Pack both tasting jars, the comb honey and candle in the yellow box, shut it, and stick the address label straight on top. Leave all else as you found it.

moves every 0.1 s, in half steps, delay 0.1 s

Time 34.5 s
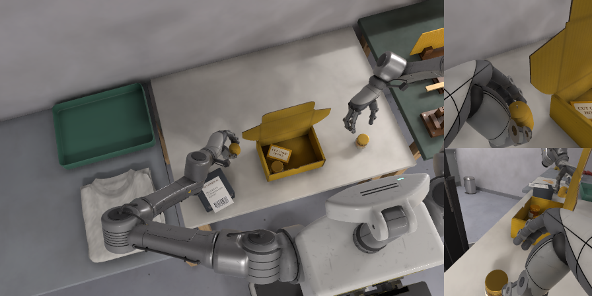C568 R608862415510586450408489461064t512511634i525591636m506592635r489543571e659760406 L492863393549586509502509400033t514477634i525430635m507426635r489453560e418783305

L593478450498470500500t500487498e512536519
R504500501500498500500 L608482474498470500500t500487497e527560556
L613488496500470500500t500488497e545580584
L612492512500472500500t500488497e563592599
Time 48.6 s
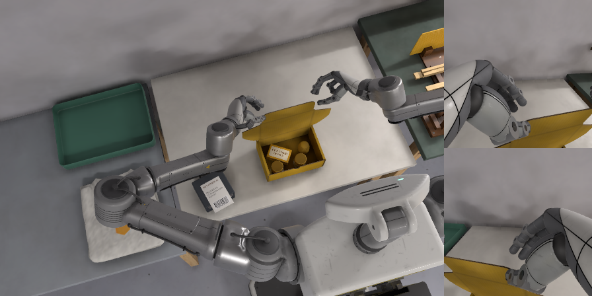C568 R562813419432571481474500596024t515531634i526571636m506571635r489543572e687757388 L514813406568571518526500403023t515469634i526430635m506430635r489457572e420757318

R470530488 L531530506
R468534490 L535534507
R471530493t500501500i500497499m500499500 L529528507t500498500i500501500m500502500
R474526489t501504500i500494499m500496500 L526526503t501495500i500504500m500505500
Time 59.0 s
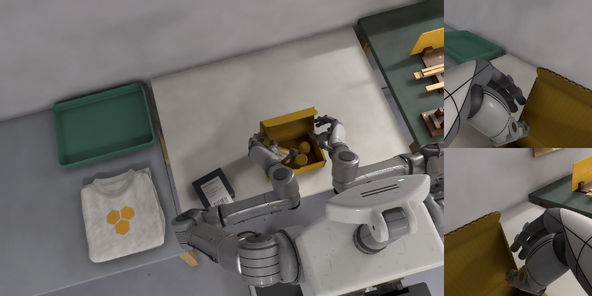C568 R562846406443569545560498580028t515529633i526575635m507571635r489544567e657838370 L521845395528569567592502460026t515471634i526427635m507430635r489456567e457839316

Rr500500503 Lt500499501i500503499r500500503
Ri500496499 Lt500497501i500504500
Rr500500501
Lr500500501
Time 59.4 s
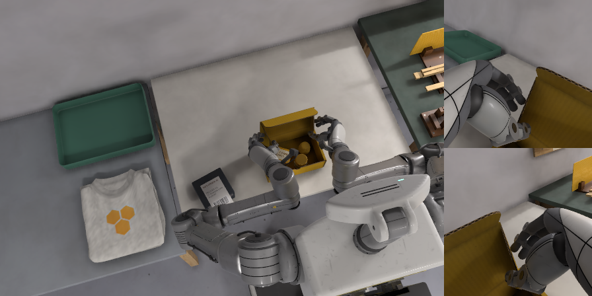C568 R562846405443569544560498580028t515529634i526575635m507572635r489544571e658837370 L521845395528569567592502460027t515471634i526427635m507428635r489456571e456839316

R498498500 Li500504500
R504498499i500495500e508502492 L497500495i500504500e499504489
R513498499e515508481 L488498491e496508476
R524494496e524510469 L479494484e493512461
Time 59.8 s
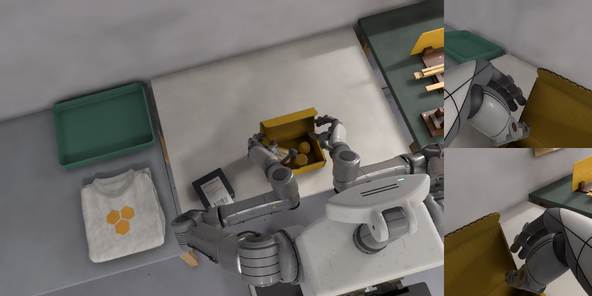C568 R564846406442569544559498580026t515529634i526572635m507572635r489543571e659838368 L520845394528569567591502460026t515470634i526429635m507428635r489456571e456840314

R534486494500498500500i500498500e533512461 L472486478i500503500e494514451
R546474491502496500500e544506458 L465474468502504500500i500502500e485508445
R554466489504492501500 L460466463502508500500t500502500i500499500m500498500
R543474493508482500500i500501500 L463474474505518503500t499505500i500493500m500495500
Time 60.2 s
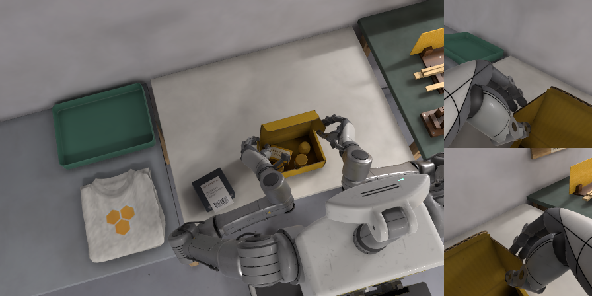C568 R571842405441569543558498582026t515529634i526570635m507572635r489543571e665840362 L514842389529569566591502458025t515470634i526431635m507428635r489456571e455842306

R528488503511470499500t500499500i500504500m500501500 L471490491511528507500t499508499i500489500m500492500
R517504513513464499500t499495500i500508501m500505500 L472504503513536507500t498510499i500488500m500490500
R516510519514464502500t499492500i500510501m500508500e591422490 L471510507513538505500t499507500e418416442
R517512521515462504500t498490500i500511500m500510500e584418488 L468512510513538505500e425414446
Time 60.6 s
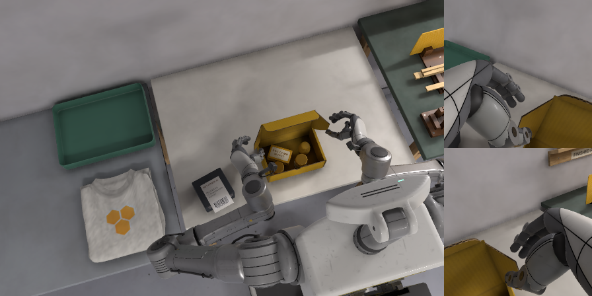C568 R576840406434566535539491592033t515526634i526576636m507575635r489543571e682830359 L508840388540566564580509440045t514480634i526419635m507418635r489456571e440832294

R517514523514462502500i500506500e571422487 L468514512513538505500e440418454
R518514525514462502500e559430488 L469514515513538505500e452428461
R518512525514462502500e546440489 L471512517513538505500e465440468
R516510525514462502500e534454488 L474510520513538505500e476456479
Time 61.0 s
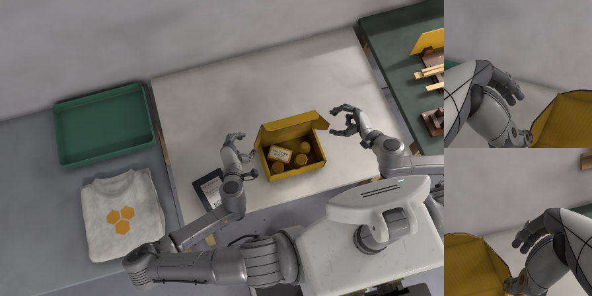C568 R579843411425562521510480597049t513518634i526584636m507583635r489543571e699811356 L502843391555562556558520421049t513482634i526417635m507416635r489456571e426813283

R512508526514464502500e521470489 L480506522513536505500e486472488
R506504526514464502500 L487504526513536505500
R501502527512462501500e500516485 L492502531513538507500
R492500531512462501500e485538488 L499502537513538507500
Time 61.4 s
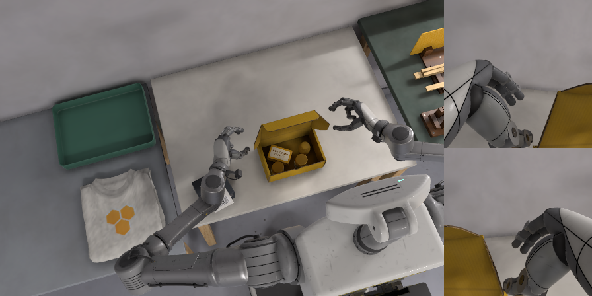C568 R580845415421561506485471594049t513518634i526584636m507584635r489543571e702808354 L499844396566561545534530411049t513482634i526417635m507416635r489456571e424809282

R481498534514462502500 L507500539513538505500
R466500535514464502500 L517502537513536505500
R457502530514466502500 L523504533511534505500
R468502519508478502500 L516502519507522504500
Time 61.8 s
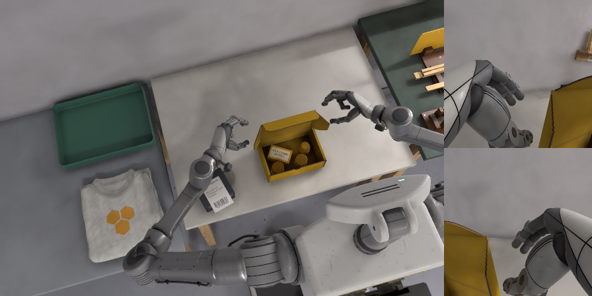C568 R574845422421561491461462584049t513518634i526584636m507584635r489543571e694818357 L503845403573560532508538408049t513482634i526417635m507416635r489456571e429818288

hold
L501496496
R501496494
hold
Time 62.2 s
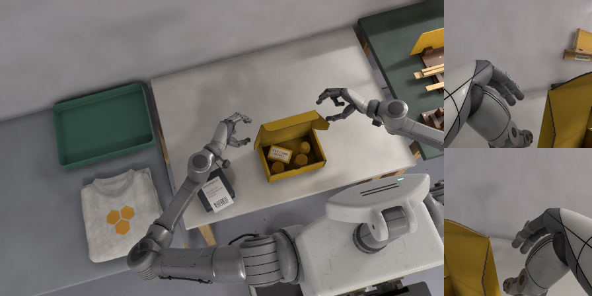C568 R573845422421560489458461582049t513518634i526584636m507584635r489543571e693819358 L503845404574560530505540408049t513482634i526417635m507416635r489456571e430819289

hold
hold
R500498500 L502500500
hold
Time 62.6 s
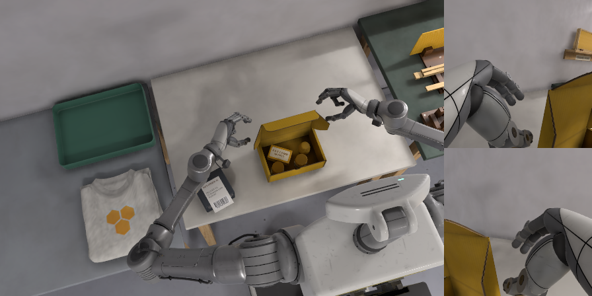C568 R572845423421560489458461582049t513518634i526584636m507584635r489543571e693819358 L503845405574560530505540408049t513482634i526417635m507416635r489456571e430819289

hold
hold
R493500486502498499500 L515498491
R485500471502496499500 L529498485502502500500
R480498464 L536498480
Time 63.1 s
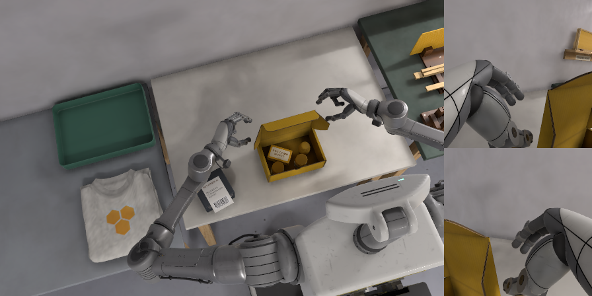C568 R571845421421561489457460581049t513518634i526584636m507584635r489543571e693819358 L505845404574561530505540408049t513482634i526417635m507416635r489456572e430819289

R480498464 L538500479
R477500469 L537500485
R472500472502498500500 L538500487500502502500
R476502473504492499500 L536500489503508505500
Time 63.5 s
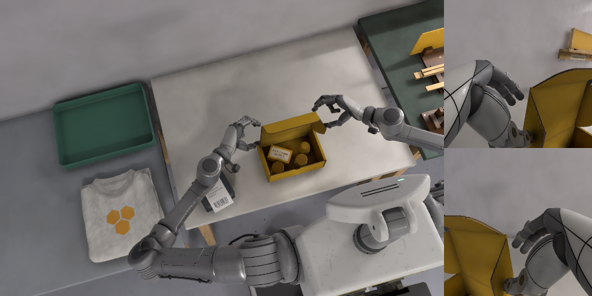C568 R567846415422561488457460581050t513518634i526584636m507584635r489543571e692819359 L513845401574561530504540409049t513482634i526417635m507416635r489456571e430819291

R483504469509484498500t500500499 L533504484507514506500
R491510463514476495500 L527510474510522509500
R498516458517472496500 L521516466512526511500
R503524457519474499500 L520524462514526512500
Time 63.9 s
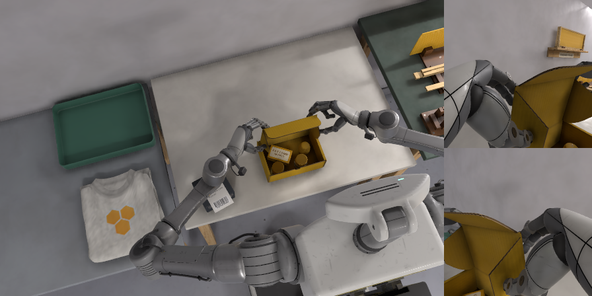C568 R564848408425564483446455571050t513518634i526584636m507584635r489543571e691821358 L519847397573564524490545411049t513482634i526417635m507416635r489456571e432822290

R505530458516480500500i500499499e487544462 L518530461514524510500
R506536460515484500500e486546457 L514536462515518508500
R509538465512488503500e484546450 L509538463514514503500e541552459
R517540473511490505500i500498500e483546444 L500542467512510501500i500501501e549554455
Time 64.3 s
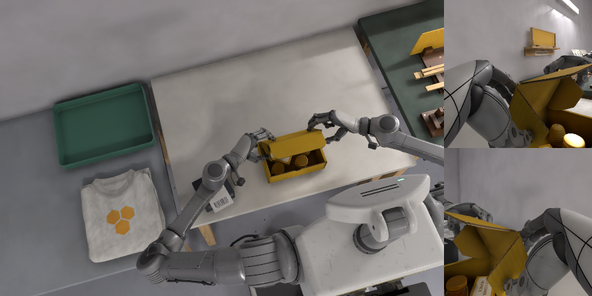C568 R565854400428566481437448557050t513518633i526585635m507584635r489543571e688831349 L522854389572566520474553419050t513482634i526416635m507416635r489456572e438831283

R523538481511494507500t500501501e483542444 L489538472511506499500
R517526490i500497500 L475512485504500499500
R507510496501500502500i500496500 L468480498497496503500t500502500i499501500m500498500
L472464503488488507500t499505500i499496500m500495500
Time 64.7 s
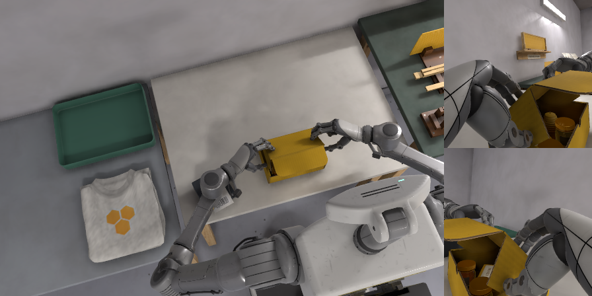C568 R568860397426565482437442552051t513518634i526586635m507585636r489543571e686836340 L519859384573565521472557423050t513482634i526416636m507416635r489456571e441834277

Ri499495500 L484462504481482512500t499506500i500494499m500495500
Ri499494500 L496458507478478513500
R502500499t500499500m500498500 L503450513481478512500t500502500
L508452517483480510500m500499500
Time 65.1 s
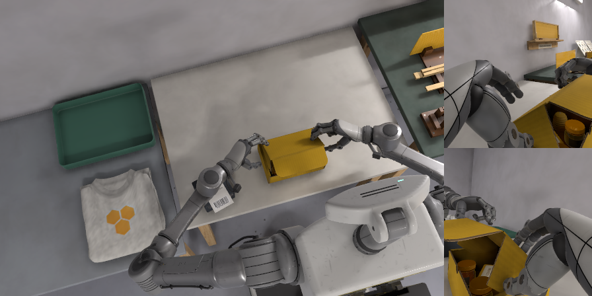C568 R568861397426564482437442552050t513518634i526586636m507585636r489543571e686837340 L516852386566572521477546414060t512488634i525411635m507411635r489456572e429817284

Ri499494499 L513456520483482510500e460342622
Rm500498499 L519462523483482510500
L539466524482480512500
L560466526480478513500
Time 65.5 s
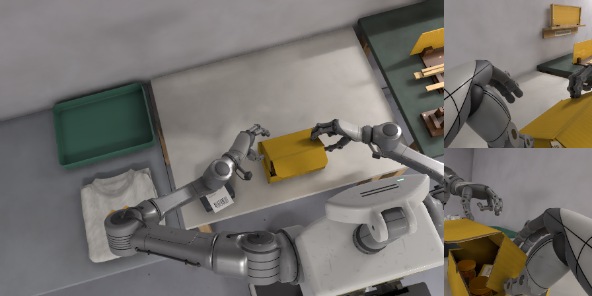C568 R568861397426564482437442552050t513518634i526584635m507584635r489543571e686837340 L518843391557579520489532406062t512488634i526410635m507410635r489456571e420781313

L581476515477476517500
Ri499495500 L593490499475476516500
L597506477475476516500e584494637
L595518458477478517500e599516629
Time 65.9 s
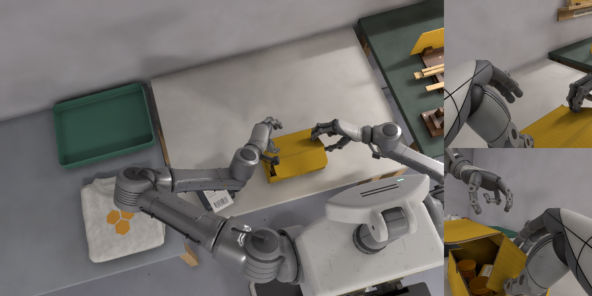C568 R568861397426564481437442552049t513518634i526584636m507583635r489543571e686837340 L534840393546587515504515401062t512488634i526410635m507410635r489456572e433774341

L581528449478478515500e602530609
Rm499499500 L562534450478476515500e594538586
Ri499494499 L538524464485482511500e566524556
Rm500500501 L519510482493492504500e533512525
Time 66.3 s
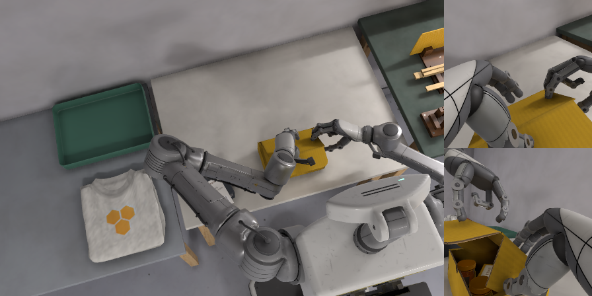C568 R569861397426564481437442552049t513518634i525584636m506583635r489543571e686836340 L548846384535594507520501402062t512488634i526410635m507410635r489456572e450780359

hold
L500498498
Ri500495499
hold
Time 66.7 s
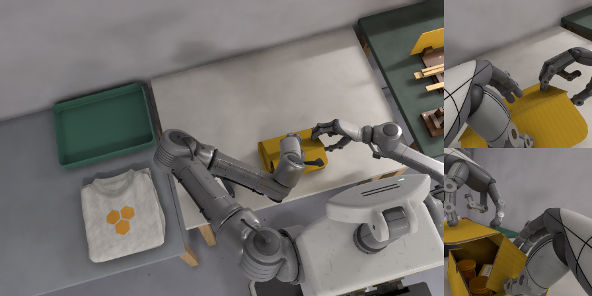C568 R569861397426564482437442552049t513518634i525583635m507584636r489543571e686836340 L549847383534594506521499402062t512488634i526410635m507410635r489456572e452781360

hold
Rm500500499 L501496494
L501496494
hold
Ri500496500
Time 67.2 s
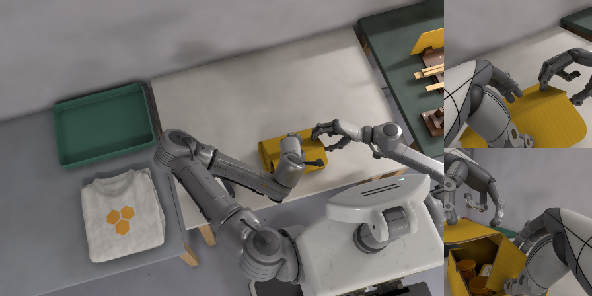C568 R569861397426564482437442552049t513518634i525583635m507584635r489543571e686836340 L549847382534594506521499402062t512488634i526410635m507410635r489456572e452781360

hold
L501500496500502500500
L503508488502504500500
R501498502499498498500t500498500i499498500m500502501 L504514483504504501500
R510494519496496493500t499495500i499503500m500506501 L503512486508502502500
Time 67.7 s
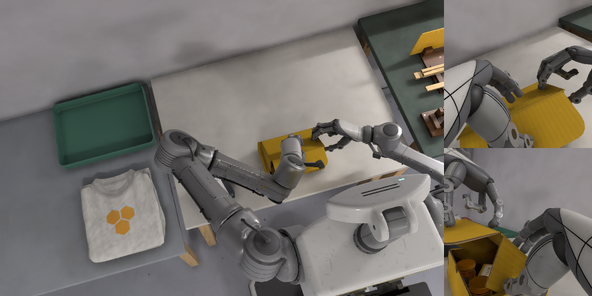C568 R569861397426564481437442552049t513518634i526583635m507584635r489543571e686836340 L550848381534594507520500402062t512488634i526410635m507410635r489456572e452782360

R511494538491492487500t499491499i499508500m500509500 L500506494510500502500
R499508553487486480500i500510500m500508500 L499504496512500501500
R483526558482482473500t499495500i501507500 L499504498512500501500
R473532557481482468500 L499506498512500503500
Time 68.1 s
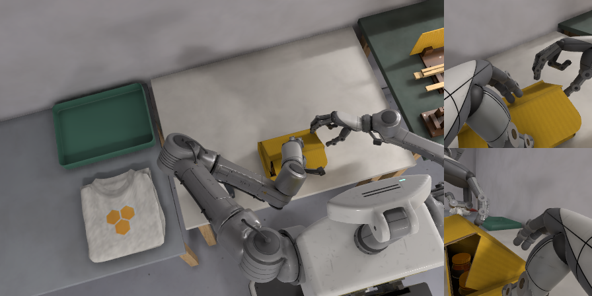C568 R569863407437571468425456550068t512509634i525592636m507593636r489543571e685826360 L550849380532594514519508402062t512489634i526410635m507410635r489456572e453787359

R470532554481482468500 L499506498512500503500e508514502
R472530546481482468500i500501500 L499506496512500501500t500499499
R475530535483482469500 L499504496510500501500
R479530519483482469500 L499504498510500502500t500498500
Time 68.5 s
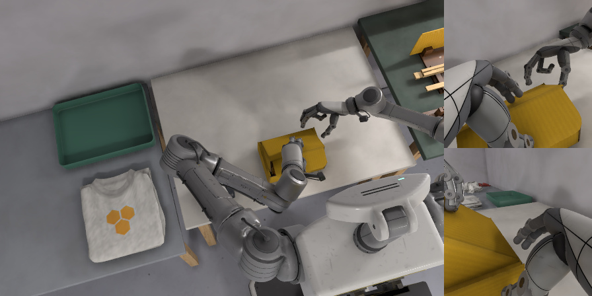C568 R564871416459577451412481544069t512508634i526593636m507594636r489543571e672817381 L550851381531593521519516403062t512488633i526410635m507410635r489456572e455791359

R484528504485484471500 L498506501510500502500
R494518490487488478500 L498510508512500503500
R501510482493492486500 L497512514510500502500e500504500
R502502484 L495512519e496492501
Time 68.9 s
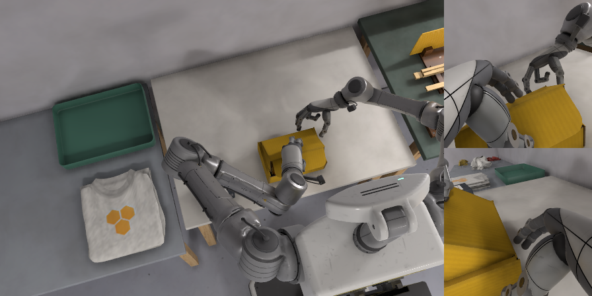C568 R563876415476576440407499536069t512508634i526594636m507594636r489543571e664812389 L549852383529592528519523404063t512489634i526410635m507410635r489456572e456793359

L492514523498500500500e490486498
R499498498500500500500 L492516525490500498500e486480497
L491516527486500497500t501496500e484474498
L493516527486500497500t501493500
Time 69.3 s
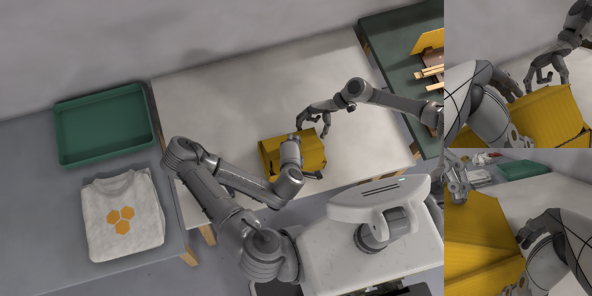C568 R564876415477577440407500536070t512508634i525595635m507594636r489543571e664812389 L548855387530593524519519404066t512492634i526410635m507410635r489456570e455791359

Ri501498500 L492514523490500498500
L495510511t501491500
L498510501504500499500t501491500
L500514492514500502500t501492500
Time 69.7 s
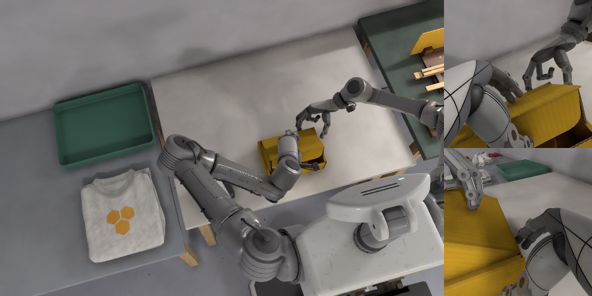C568 R563876415477577440407500536069t512508634i525594635m507594636r489543571e664812389 L547858390531593519519514403063t512489634i526410635m507410635r489456571e453789358

L502518484522500504500t501492500e514542495
L505518479524500504500
L506514477520500503500r500501500
L506512477514500502500
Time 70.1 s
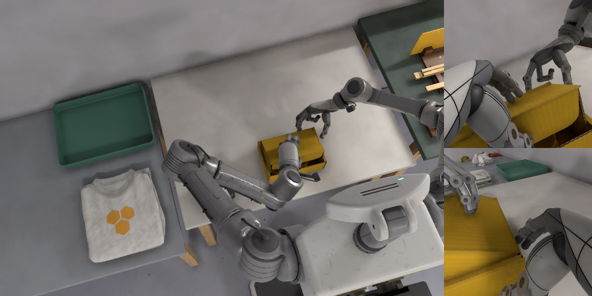C568 R563876415477576440407500536069t512508634i526594635m507594636r489543571e664812389 L548861388528590532518528406061t512487634i526410635m507410635r489456572e456797357

R501498496 L505508481510500501500r500501499
Lt501495500r500501499
hold
hold
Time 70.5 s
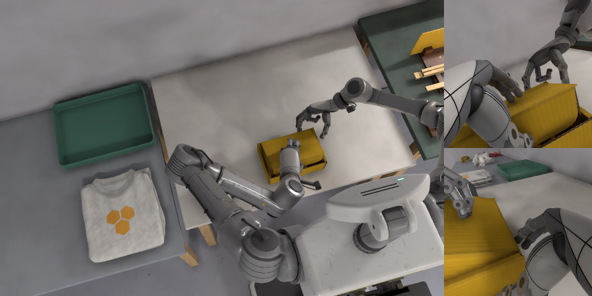C568 R564876414477576440407500536069t512508634i526593635m507594636r489543571e665812389 L548862386528589535517532407061t512488634i526410635m507410635r489456571e457801357

hold
Lr500502499
R499496496 Lm500501500
R498496493
Ri499499500
hold
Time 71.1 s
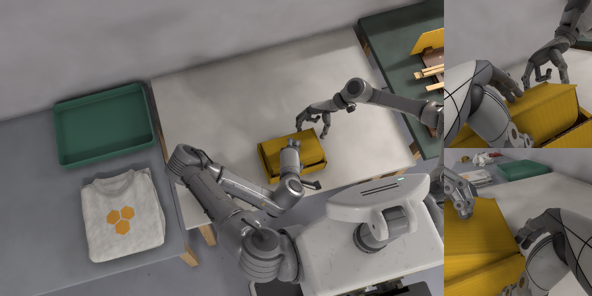C568 R563876414477577440407500536069t512508634i525593635m507594636r489543571e665812389 L548862386528589535517532407062t512488634i526410635m507410635r489457571e457801357

Lr501500500
Lt501495499
L494500492490498498500t500499500i500496500m500497500
Ri501500501 L487500484475498494500t500501500i500495500m500495500e476468496
L486502484465498493500t500502500m500496500e471454499
Ri501499500 L490504491465500493500t500502500e477452502
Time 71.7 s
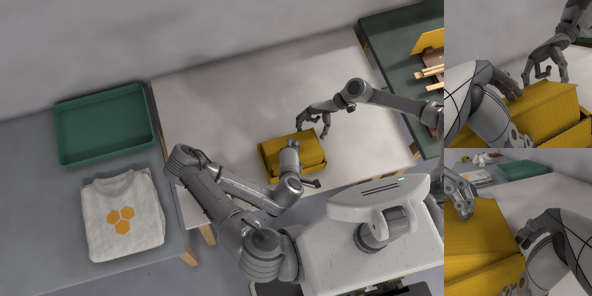C568 R564876414477576440407500536070t512508634i525594636m507594636r489543571e665812389 L547862384530592526519521404068t512489634i526406635m508402635r490457571e453796356

L495506497467500493500t499503500m499504500r499499500
L499506498469500494500t499503500m498505501
L499508498474500495500m498506501
L499510498482500497500m497507501
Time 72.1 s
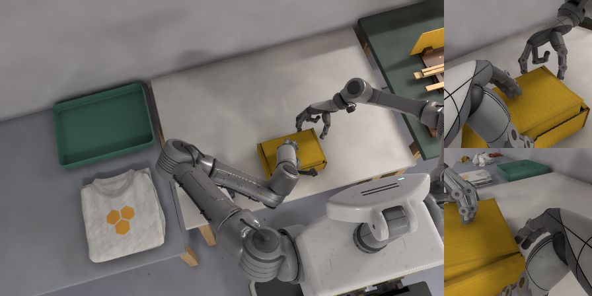C568 R563876414477576440407500536069t512508634i526593636m507594636r489543571e665812389 L547864383534594504519498402073t512492634i526405635m508401635r489456571e451789357

L499508496490498498500m498507500
L499506496
L499506496498500500500m499505500
Ri501500500
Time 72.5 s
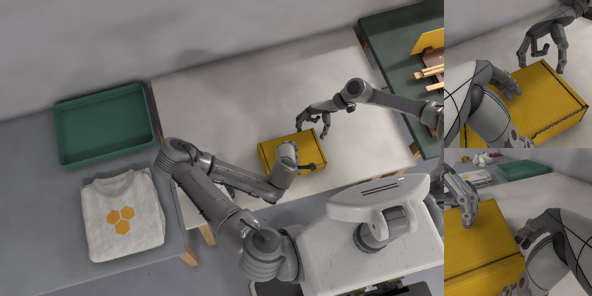C568 R563876414477577440407500536069t512508634i526593636m507594636r489543571e665812389 L547865382535594500519492402071t512492634i526405635m507405635r489456571e450789357

hold
Lm499503500
Li500502500
R500486502500504500500 L501488494501498502500t501497500i500505500m500505500
R497468512499510498500 L501468494507496506500t501493500i500508500m500507500e513482516
R503456511497518495500 L501462494514492512500t502490500i500510500m501509500
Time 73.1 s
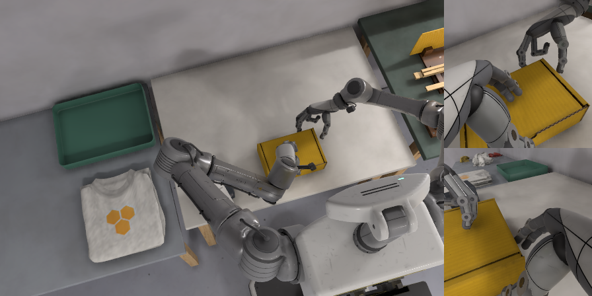C568 R563874415476576440407500538069t512508634i526594636m507594636r489543571e666810390 L547864382534594500520493402066t512491634i526409635m506410635r489456571e452787358

R511452499495528495500i499500500e538468495 L502476492520488518500t502489500i500511500m500510500
R518452486495534495500e554460489 L501492488525486523500t502490500i500511500m500510500
R522452479496536493500e556448490 L500498485527484523500t502490500i500511500m500510500
R517462482497526495500 L497500487520488518500t501491500i500504500m500505500e533562498
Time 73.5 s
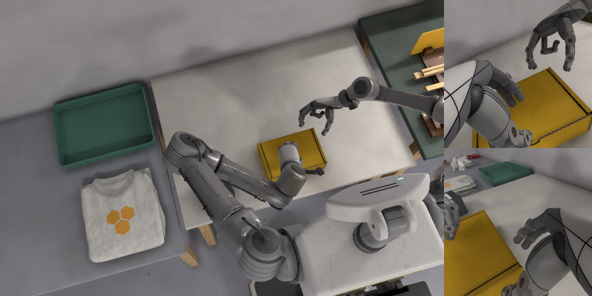C568 R565865414467576444417506556069t512508634i526594635m507594636r489543571e676801388 L546859381521596517528510404040t514478634i526422635m507422635r489456571e461793363

R507480489499512498500 L498500491t500498500i500504500m500505500e498582460
R497496495498504500500 Lt500497500e476598432
Lt500499500i500501500m500501500e477600422
Lt500494499i499502500m500503499r500500499e486602416
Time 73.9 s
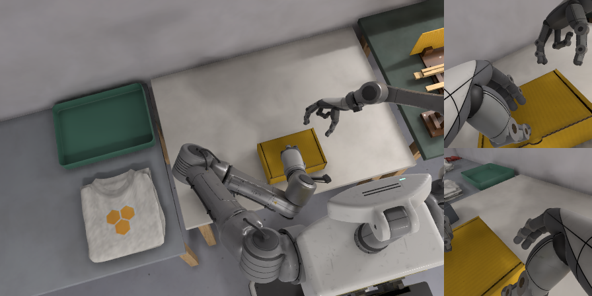C568 R567861413463576446423508563069t512508634i526594635m507594636r489543571e679798388 L546860380515596523531518406028t515473634i526428635m507428635r489456571e459811352

Lt500499500i500501500m501500500r500500501e496600412
Lt500498500i500501500m500502500r501500500e506596411
Lt500501500m500499500r500500501e515592409
Le526588406
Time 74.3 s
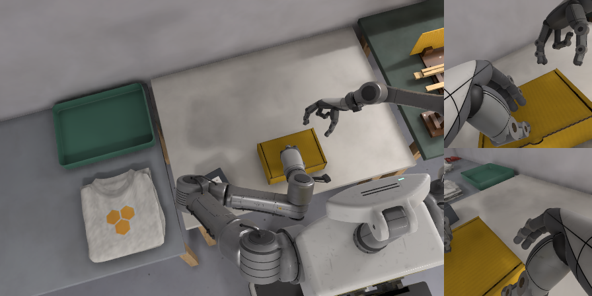C568 R567861413463576446423508563069t512508634i526594635m507594636r489543571e679798388 L546860380515596523530517406025t515470634i525429635m507429635r489456571e459827339

Lt500501500m500499500e536584406
Le547578405
Le557574405
Le568568406
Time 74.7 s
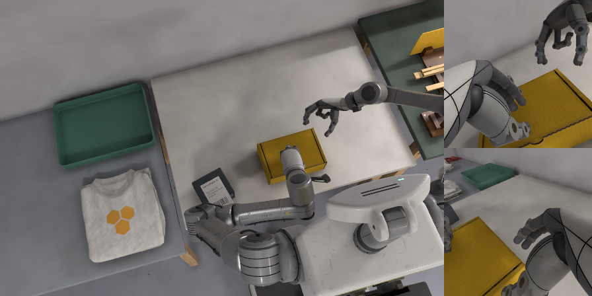C568 R567861413463576446423508563069t512508634i526594635m507594636r489543571e679798388 L546860381515596523530517406026t515471634i525429635m507428635r489456572e470848314

Le578562406
Le587554409
Le597544411
Le605536413
